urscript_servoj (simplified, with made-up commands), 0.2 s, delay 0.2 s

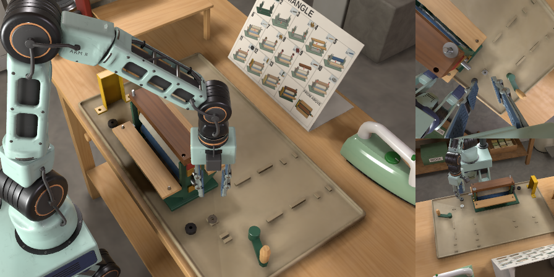R joints -19 12 -44 121 11 51 -88, 389 -133 158, 0 0 -100, 84 -54 0, 40. Torso joints 369. Base. Camera -9 -695 1112, 37 55 -75, 83 -56 0
servoj([-0.3380, 0.2088, -0.7631, 2.1038, 0.1876, 0.8924, -1.5289])
rq_move(182)
set_torso([0.369])
set_base([0.000, 0.000, 0.0000])

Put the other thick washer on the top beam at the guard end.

servoj([-0.2301, 0.2939, -0.6575, 2.1570, 0.2615, 0.7588, -1.8977])
set_base([0.000, 0.000, 0.0001])
